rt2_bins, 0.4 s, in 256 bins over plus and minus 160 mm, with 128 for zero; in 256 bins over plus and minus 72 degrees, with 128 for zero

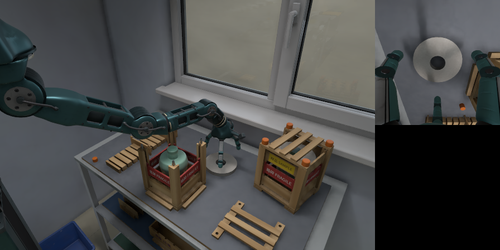R 695 -76 89, 0 0 -100, -97 26 0, 148, tips 0 -85 152, 73 42 153, -73 42 153. Base. Camera 92 -703 775, 48 70 -53, 81 -58 -4

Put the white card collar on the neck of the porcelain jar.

0 128 128 116 128 128 128 0 128 128 128 128 128 128 128 128 128 128 128 128
